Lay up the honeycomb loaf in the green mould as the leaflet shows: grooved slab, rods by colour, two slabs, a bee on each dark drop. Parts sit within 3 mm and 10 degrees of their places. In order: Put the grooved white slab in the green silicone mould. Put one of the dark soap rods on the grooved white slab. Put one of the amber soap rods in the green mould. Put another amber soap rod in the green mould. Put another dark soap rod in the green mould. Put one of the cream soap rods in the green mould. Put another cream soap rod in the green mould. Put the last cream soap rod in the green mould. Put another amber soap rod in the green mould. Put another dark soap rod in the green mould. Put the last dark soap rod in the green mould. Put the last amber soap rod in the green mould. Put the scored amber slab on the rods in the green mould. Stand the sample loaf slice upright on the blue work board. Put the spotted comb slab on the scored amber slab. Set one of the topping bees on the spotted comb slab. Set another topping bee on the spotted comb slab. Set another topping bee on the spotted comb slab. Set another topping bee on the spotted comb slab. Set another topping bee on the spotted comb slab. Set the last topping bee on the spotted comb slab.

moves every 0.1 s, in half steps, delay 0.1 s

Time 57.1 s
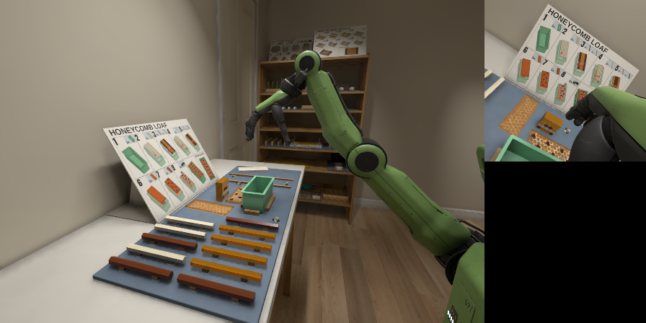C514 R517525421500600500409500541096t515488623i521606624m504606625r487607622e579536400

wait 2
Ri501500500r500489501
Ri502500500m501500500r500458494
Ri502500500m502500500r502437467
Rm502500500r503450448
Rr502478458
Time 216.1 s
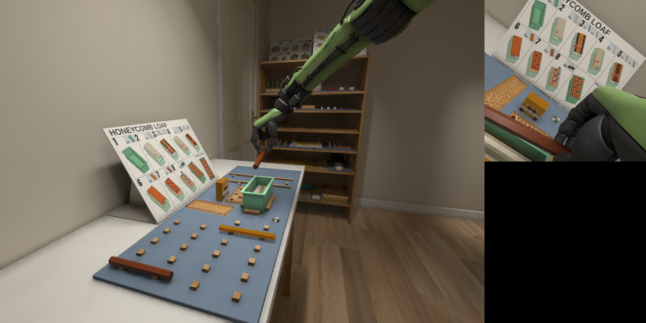C514 R517539441502600502406502533009t515535624i523559626m507559625r490544555e565460376

R500544500e500546500
R500530500e498536500
hold
R500500500
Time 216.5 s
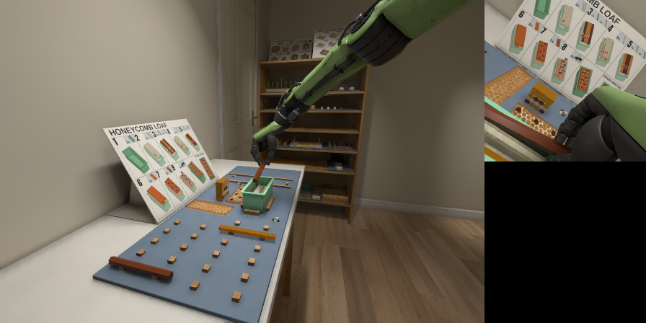C514 R517549442502600502406502533009t515535624i523559626m507559625r490544555e565469376

hold
R502500498
hold
R500504498
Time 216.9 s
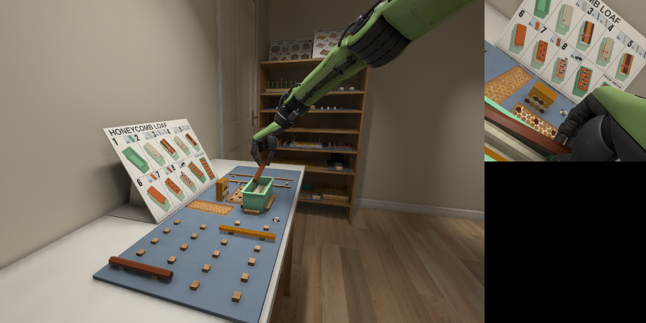C514 R517549442502600502406502533009t515535624i523559626m507559625r490544555e565469376

R502518496502500502500
R503532492503500504500
R501536492508500503500
R499532494510500497500
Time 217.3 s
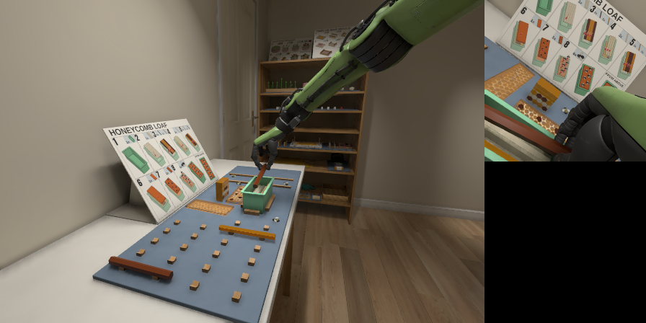C514 R517553441500600504406499533009t515535624i523559626m507559625r490544555e566472375

R499526494509500495500
R497518494506500497500
R499512496504500499500
R500508496502500496500
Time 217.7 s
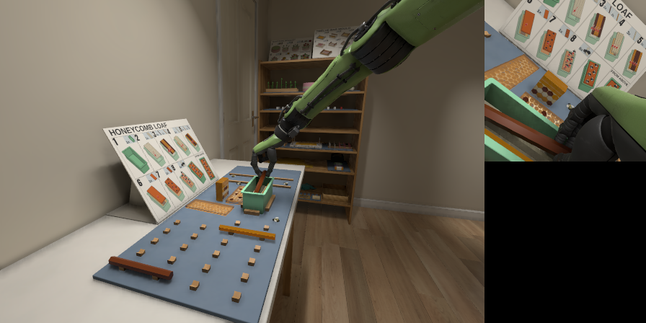C514 R517559440503600510406499533009t515535624i523559626m507559625r490544555e567472375

R500506496502498496500
R499504494
R499502494500500496500
hold
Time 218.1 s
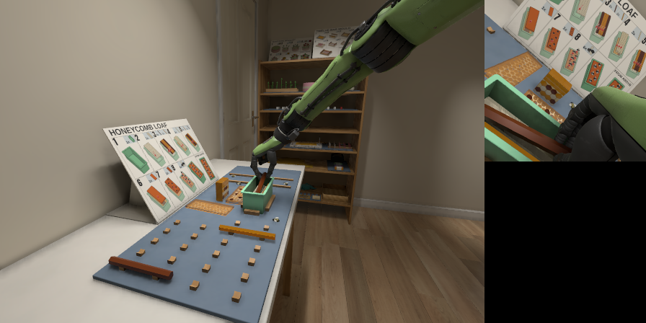C514 R517560439504599511405501532009t515535624i523559626m507559625r490544555e568472375

hold
R500500498t502512497i500494498
Rt501506499i500497499m500497499
Rt500500499i499500500m500501500
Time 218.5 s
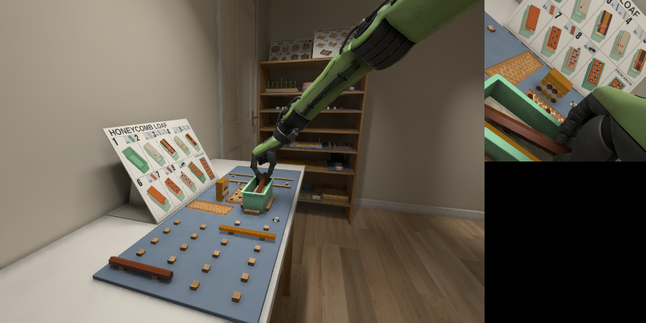C514 R517560439506599511405502533009t515534625i524559626m507559625r490544555e567470376

Rt500499500i499502500m500502500
Rt500498500i500503500m500503500
Rt500497500i500504500m500504500
Rt500497500
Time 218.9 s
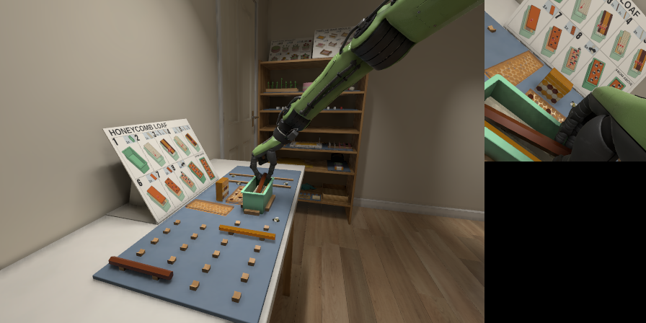C514 R517560438506599511405502532014t515532625i523561626m507562625r490544555e567470376

Rr500498504
R500500500500500498500r500497506
Rr500498507
Rr500499506
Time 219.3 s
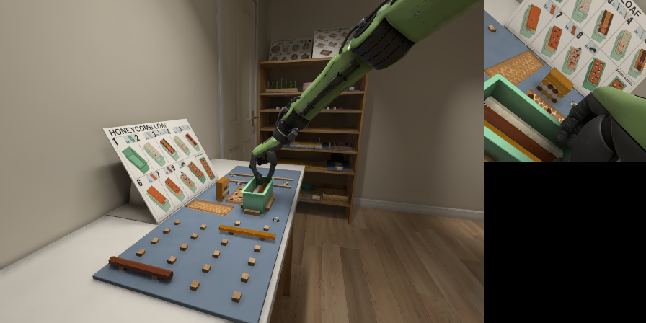C514 R517560438507599511405503532019t514530625i523564626m507564625r490541560e567470376

Rr500500504
Rr500500503
hold
R500486500496500500500
R498468500490500497500
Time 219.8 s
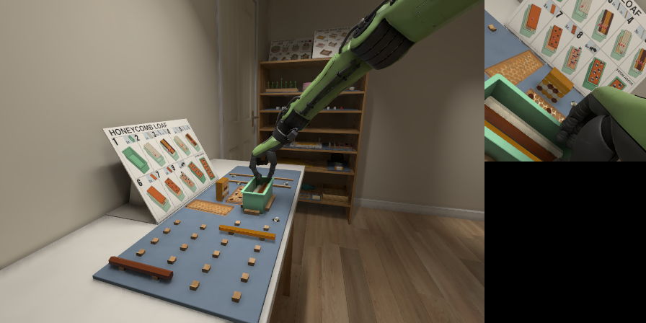C514 R517560438507599511405503532019t514530625i523564626m507564625r490541566e567470376

R478460495490502501500
R449466488493504507500
R422476480494508513500
R405488472496514520500
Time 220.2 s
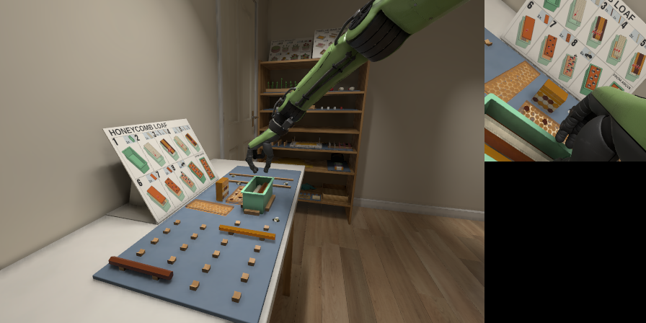C514 R512553437505600505406503534019t514530625i523564626m507564625r490541566e564466376

R399498467497520524500
R402504462499524528500
R407512454500528530500
R412520447500532530500
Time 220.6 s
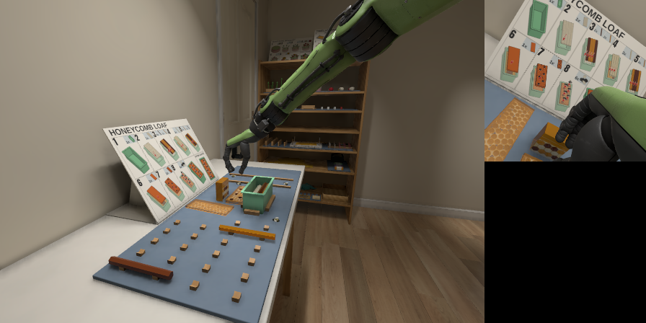C514 R491552430490599502412490546020t514530625i523564626m507564625r490541566e558467374

R417524435498536530500
R424528428496542530500
R433528421497546526500
R442528414495548522500
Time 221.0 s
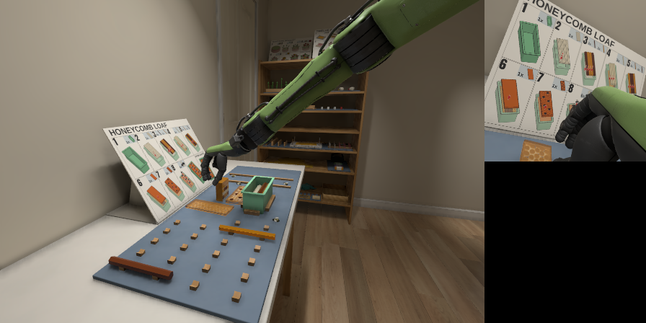C514 R472557417469595506431473567020t514530625i523564626m507564625r490541566e557474371

R451524407492550515500
R458520400489550511500
R467514395485550504500
R475508394484550500500
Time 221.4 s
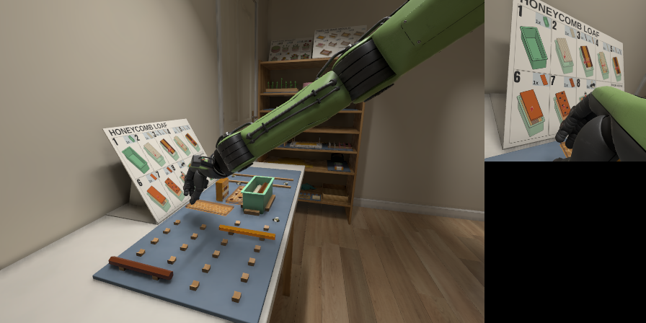C514 R462562397462591513463472589020t514530625i523564626m507564625r490541566e553489361

R483506393482548496500
R491504392481544494500
R497502393479542491500
R501500393479540487500
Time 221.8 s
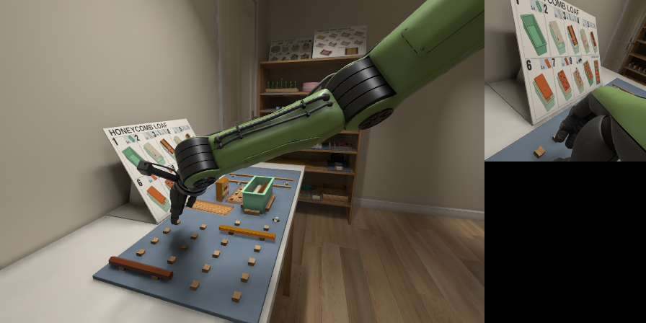C514 R458564374468594514496484599020t514530625i523564626m507564625r490541566e545499347

R505498396480536485500
R508498402482532486500
R508496418485526488500
R508496438489518489500
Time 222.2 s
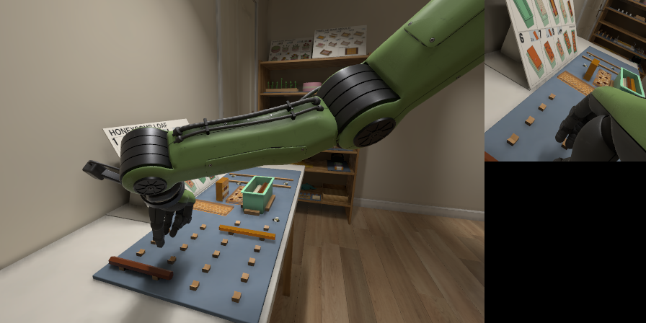C514 R460564352480598507522497597020t514530625i523564626m507564625r490541566e536503332

R505496462493510493500
R502498484
hold
hold
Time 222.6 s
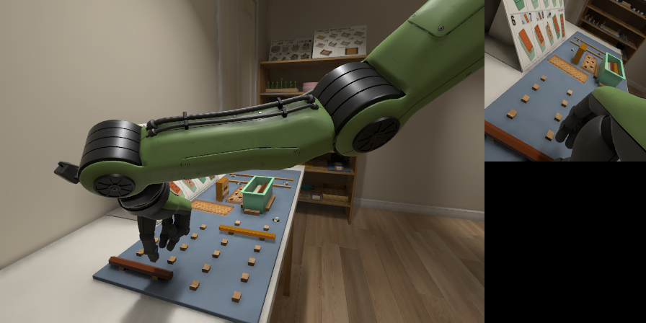C514 R461563343486599504531501595020t514530625i523564626m507564625r490541566e533503326

hold
R500502500
R500516504498502500500
R497532506496502500500
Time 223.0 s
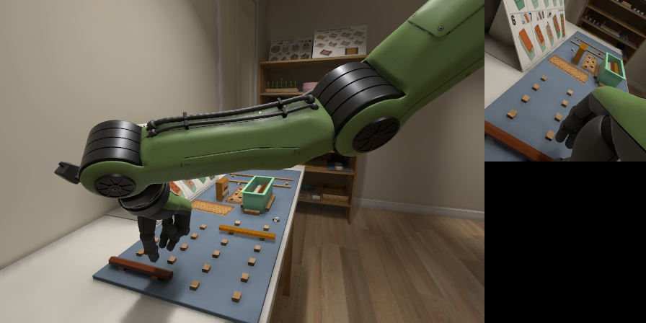C514 R461563343486599504531501595020t514530625i523564626m507564625r490541566e533503326

R497540506494502501500
R498540502
R500534502496500501500
R502526500496500501500
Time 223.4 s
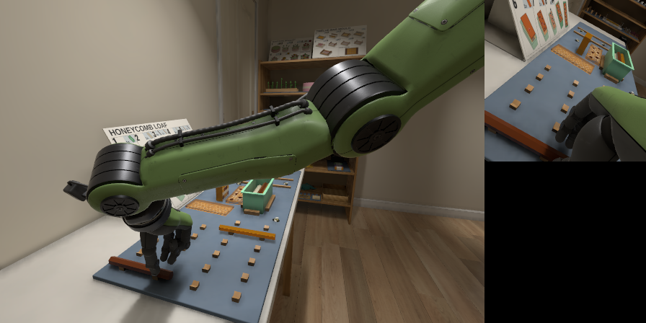C514 R461572344486599500532505595020t514530625i523564626m507564625r490541566e531503323

R500520500
R500514500498500502500
R500508500
hold
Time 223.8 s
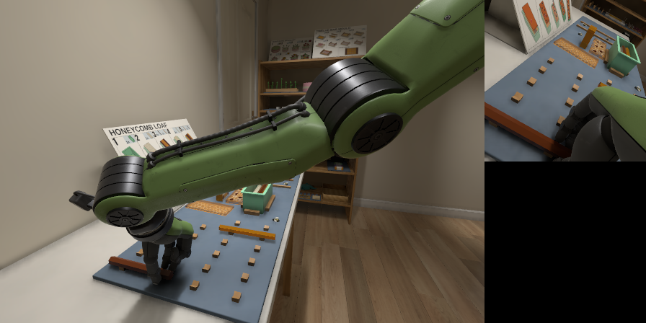C514 R461576344485599498532506594020t514530625i523564626m507564625r490541566e530502321

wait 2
Rt501506500i500493500m500495500
hold
Rt500506500i500493500m500495500
Rt500501500i500498499m500495500
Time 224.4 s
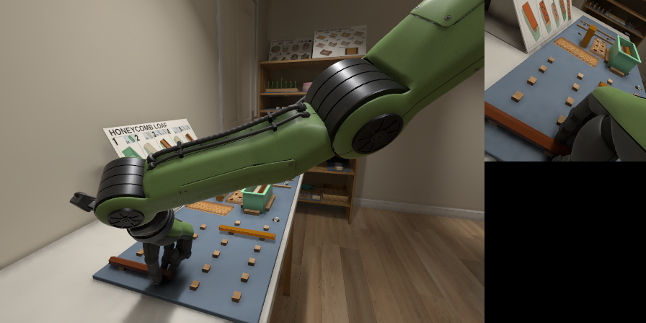C514 R461576344485599498532507594012t515533625i524560626m507561625r490541566e530502321

Rt500505498i500495498m500498499
Rt501510497i499493498m499497498r500500498
Rt501515495i499492497m499496497r500500497
Rt501515495m499495497
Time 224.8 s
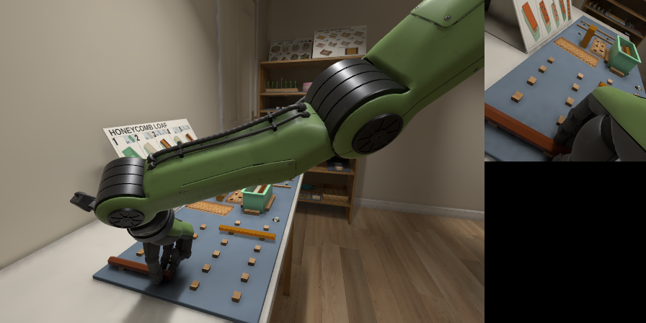C514 R461576344485599498532507594010t515534625i524558626m506559625r490541565e530502321

R500488500i498492497r500500497
R500470498504500499500r500500497
R498456516508494501500t502513496
R497452544514484504500m500494498r500501497
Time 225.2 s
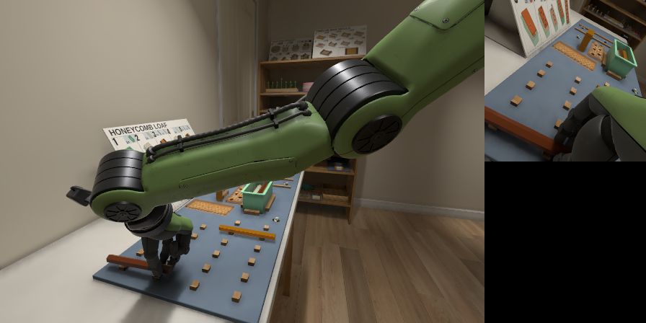C514 R461572344485599500532505595009t514535624i524559626m506560625r490541561e531503322

R495460572517472508500
R493472586521460511500
R495482588521452511500i499491497r500501497
R498490582521448509500
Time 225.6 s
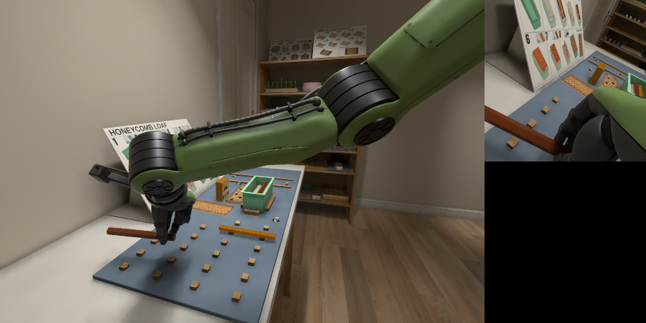C514 R459564360478597509509492599009t515535624i524559626m506559625r490542558e538502335

R503496575519448506500
R507500573518448504500
R511500572516448502500
R513498570514446500500
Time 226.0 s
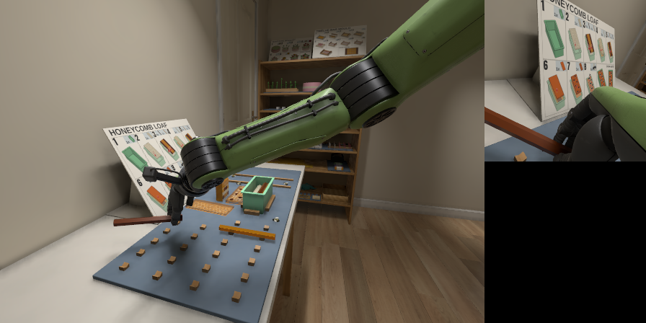C514 R459564376469594513472478593009t515535624i524558626m506560625r490543556e548498351

R518496567512446498500
R522494563511446495500
R527488560507446491500
R529484556506446487500
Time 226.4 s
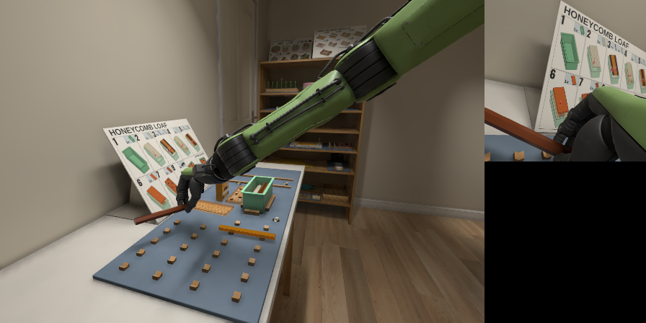C514 R462563390467594509437471573009t515535624i524558626m506560625r490543556e555487364

R534480553504448484500
R536474549502448480500
R541466545503448478500
R545460542501450476500
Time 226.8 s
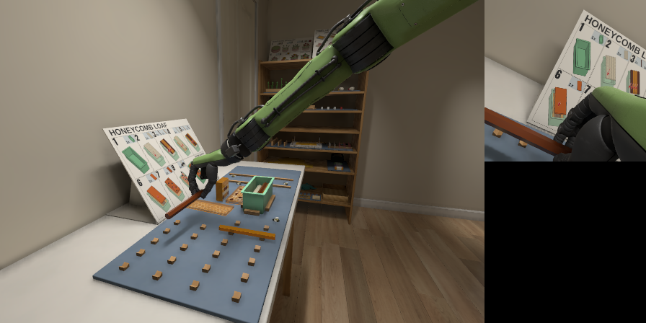C514 R470559401478597501412479542009t515535624i524558626m506560625r490543556e556472371

R548456536500454472500
R546454532500458472500
R541456525499464474500
R534462516499472480500
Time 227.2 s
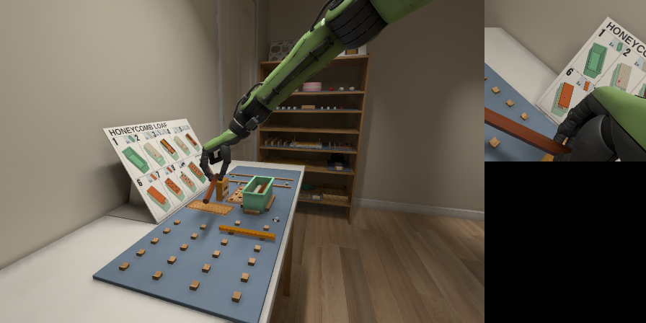C514 R480549410497600498401497510009t515535624i524558626m506560625r490543556e552461373

R523474509500482486500
R512488503
Rt503514496r500501500
hold
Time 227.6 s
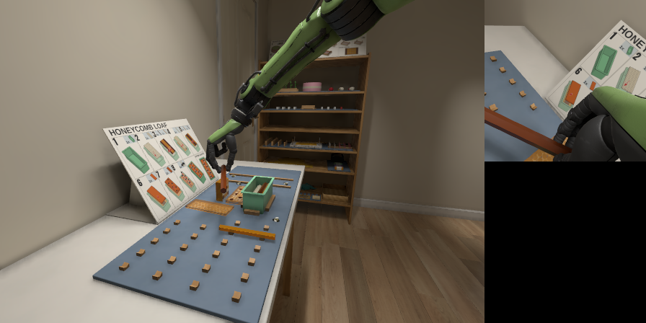C514 R485545411506600498400506499009t515535624i524558626m506559625r490543556e550457373

hold
B500500495
B500500481
R502500500 B500500462
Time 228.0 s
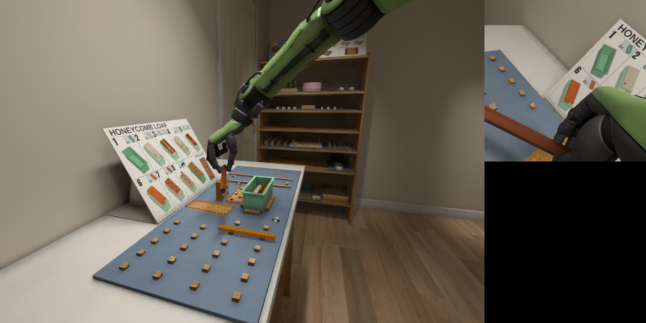C514 R486545412506600498400506500009t515535625i524558626m506559625r490543556e550457373

R506500503 B500500447
B500500443
R504498502 B500500448
B500500463
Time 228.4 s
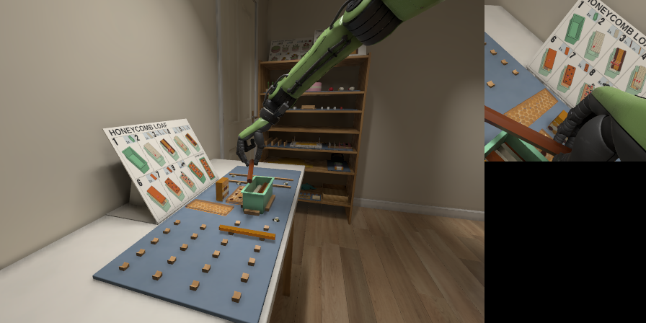C514 R509545432505600497401506515009t515535625i524558626m506559625r490543556e565457382

R497498496 B500500483
B507500492
R495500495 B522500487
R496500498 B538499478
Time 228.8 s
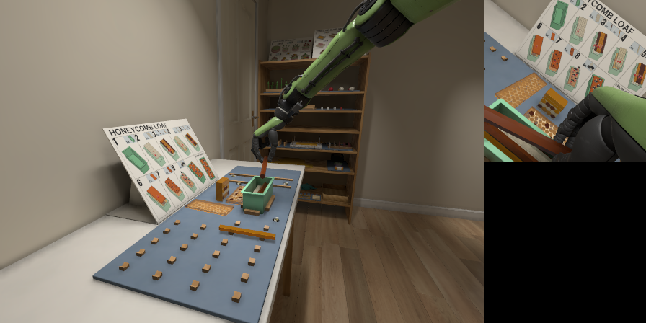C514 R519545439505600497403505522009t515535625i524558626m506559625r490543556e573457386

R492500497 B548499475
R492500497500500498500 B551500474
B547500476
B535500480
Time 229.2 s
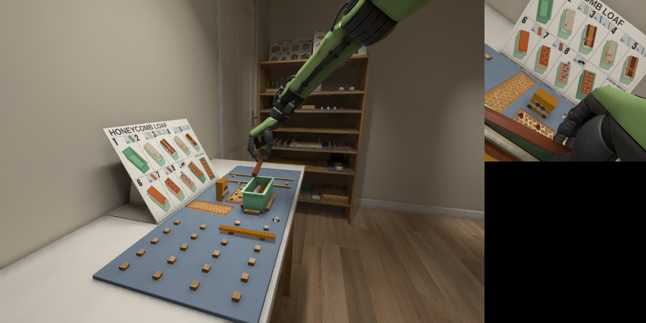C514 R513545441505600496405506530009t515535625i524558626m506559625r490543556e565457385

R506500501 B518501490
R508498501i497490497
hold
hold
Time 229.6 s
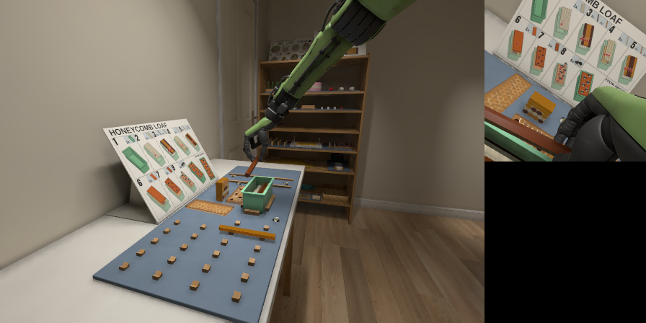C514 R511545442505600496406506533009t515535625i524558626m506559625r490543556e559457384

hold
hold
hold
hold
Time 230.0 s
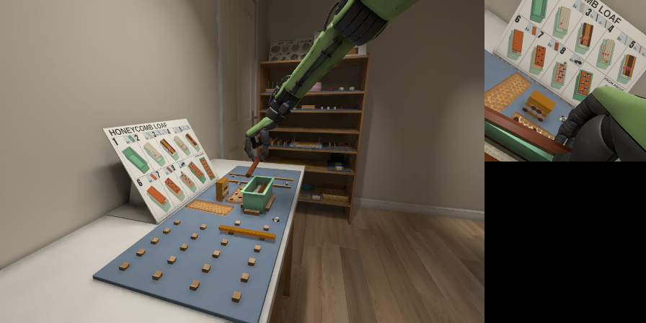C514 R512545442505600496406506533009t515534625i523558626m506559625r490543556e560457384

hold
hold
hold
R500502500 B500500500
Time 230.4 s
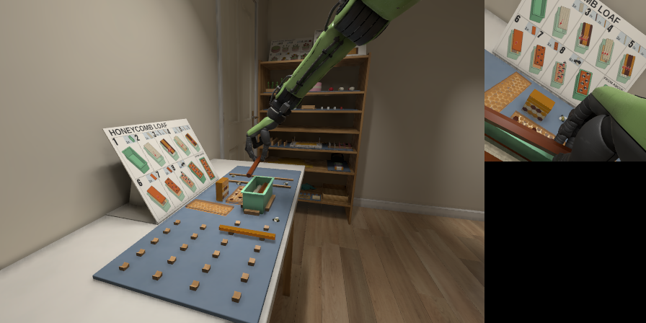C514 R512545443505600496406506533009t515534625i523558626m506559625r490543556e560457384

R500510500e500512500
R500522498e500524500
R500526500e500526500
R500516500e500518500
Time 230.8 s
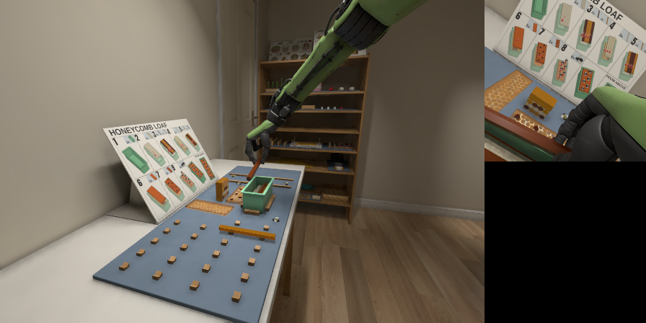C514 R512548442505600496406506533009t515534625i523558626m506559625r490543556e560459384

hold
hold
R500498498
hold
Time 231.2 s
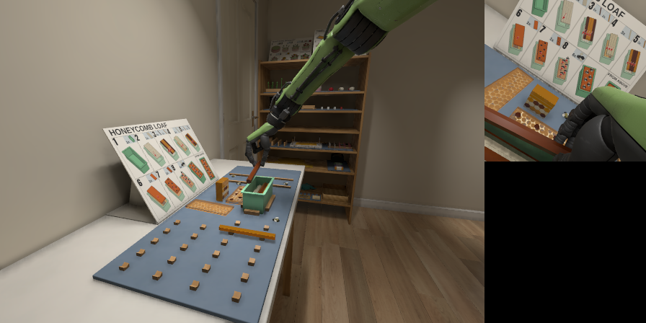C514 R512550442505600496406506533009t515534625i523558626m506559625r490543556e560461384

hold
R504512499502500502500
R509528495505500505500
R509534493508500503500
R503530492510500499500
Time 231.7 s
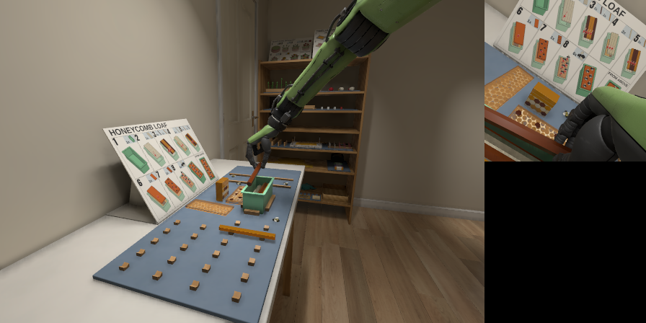C514 R513552442504600498406504533009t515534625i523558626m506559625r490543556e562463384

R497524494511500495500
R497520494510500497500
R499514494506498497500
R501510492504498499500
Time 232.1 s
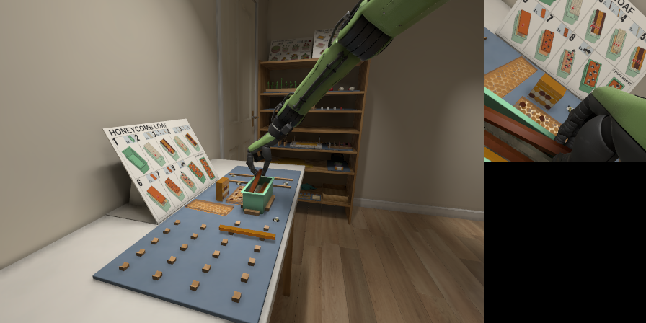C514 R513558441505600506406503534009t515534625i523558626m506559625r490543556e564464384

R501506494502498498500
R499504492500500496500
R499502494
Rt502514495m500496498
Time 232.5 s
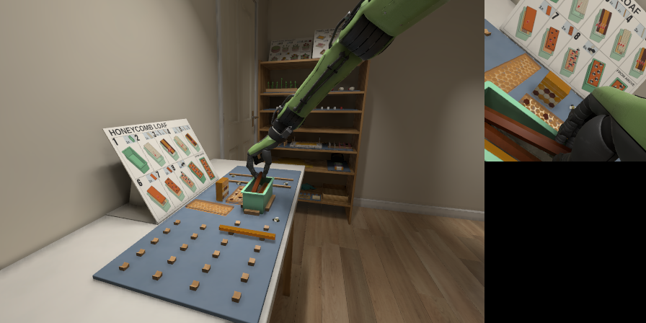C514 R513560440507599508406504533009t515534625i523558626m506559625r490543556e564464384

hold
hold
hold
hold
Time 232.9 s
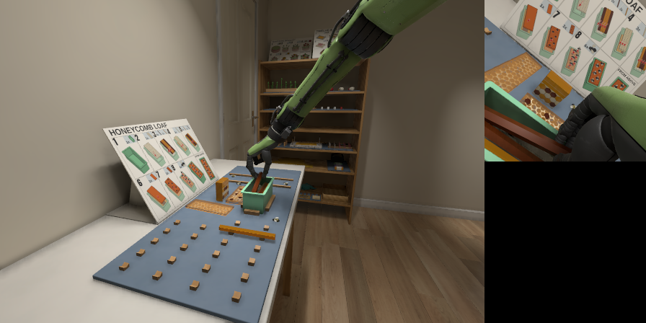C514 R513560440507599508406504533009t515534624i523558626m506559625r490543556e563463384

hold
R498498498
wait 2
Rt502512496i499491497m500496499
Rt501506499i500496499m500498500
Rt500499500i500501500m500501500
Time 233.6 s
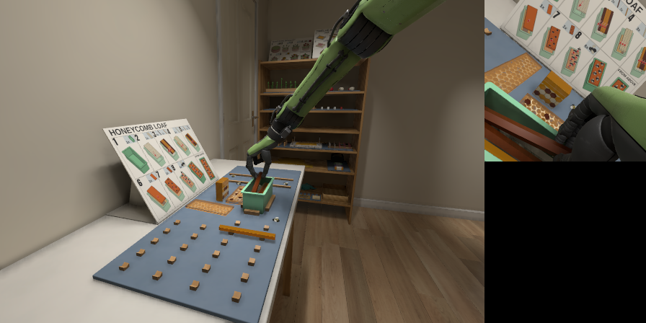C514 R513560440507599508406504533009t515534624i523558626m507559625r490543556e563463384

Rt500498500i499502500m500502500
Rt500497500i499503500m500503500
Rt500497500i500504500m500504500
R500500500i500505500m500503500r500499501
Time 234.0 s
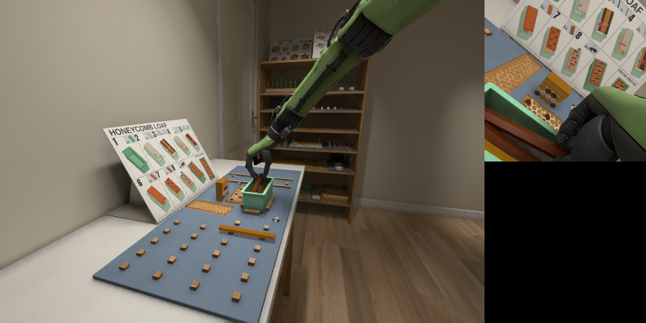C514 R513560439507599507406505533015t514531625i523561626m507562625r490543556e563463384

Rr500498505
Rt501499500i501501499r500497507
Rr500498507
Rr500499505
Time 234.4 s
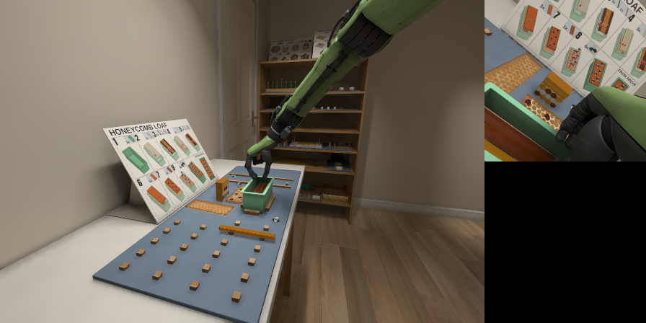C514 R513560439507599508406504533020t515529625i523565626m507564625r490541562e563463384

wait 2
Rr500500501
hold
R500492500
R500478500e500480500
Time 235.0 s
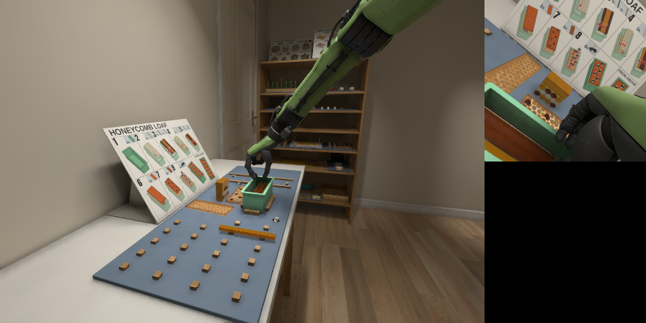C514 R513560439507599508406504533020t515529625i524564625m507564625r490540566e563463384

R500462500e498464500
R500450498e498454500
R500448496e498452500
R502454498e500456500
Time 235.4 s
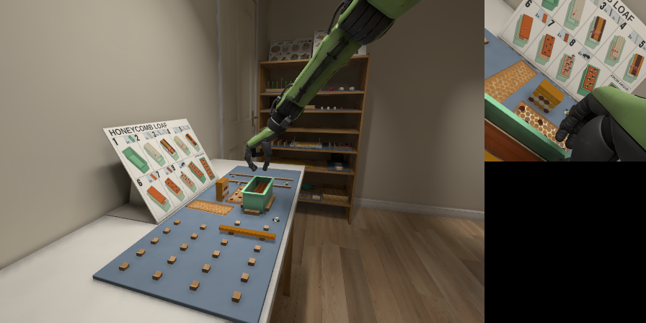C514 R513551440507599507406505533020t515529625i524564625m507564625r490540566e563457384

R502468498e504466500
hold
hold
hold
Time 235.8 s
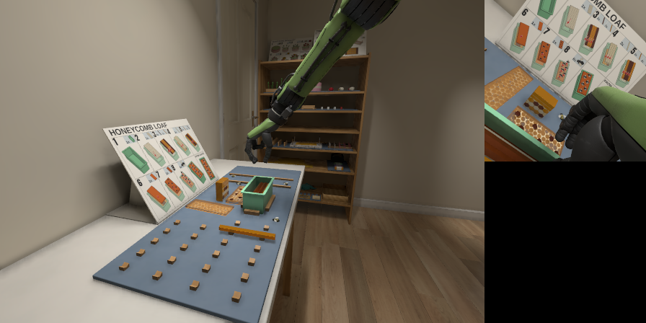C514 R513546439507599508406504533020t515529625i524564625m507564625r490540566e563449384

hold
hold
R487506490502508502500
R472514482503518506500
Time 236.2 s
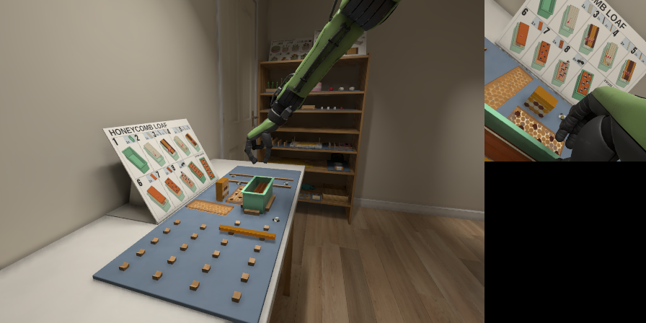C514 R513546439507599508406504534020t515529625i524564625m507564625r490540566e563450384

R459520473507526511500
R454522462508534515500
R454520452508540517500
R458512446508542519500
